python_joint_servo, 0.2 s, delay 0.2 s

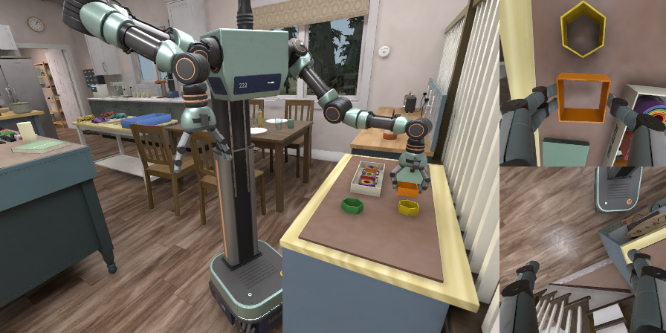R joints -19 111 130 -87 62 133, 364 -368 309, 0 0 -100, 0 100 0, 126, tips 0 -75 146, 12 74 147, -12 74 147. L joints 33 16 54 13 -88 20, 575 381 71, 0 0 -100, -88 -48 0, 63, tips 0 40 145, 12 -40 146, -12 -40 146. Torso joints 842. Base. Camera 968 -616 534, -78 51 -36, 56 82 -5
right.servo_j([-0.330, 1.937, 2.272, -1.514, 1.085, 2.319])
right.gripper.move(0.126)
right.move_thumb(0.000, -0.075, 0.146)
right.move_index(0.012, 0.074, 0.147)
right.move_middle(-0.012, 0.074, 0.147)
left.servo_j([0.577, 0.274, 0.936, 0.227, -1.530, 0.343])
left.gripper.move(0.063)
left.move_thumb(0.000, 0.040, 0.145)
left.move_index(0.012, -0.040, 0.146)
left.move_middle(-0.012, -0.040, 0.146)
torso.move(0.842)
base.move(0.000, 0.000, 0.000)

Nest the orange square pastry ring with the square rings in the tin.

left.servo_j([0.459, 0.328, 1.173, 0.290, -1.647, 0.103])
left.gripper.move(0.049)
left.move_thumb(0.000, 0.029, 0.143)
left.move_index(0.012, -0.030, 0.145)
left.move_middle(-0.012, -0.030, 0.145)
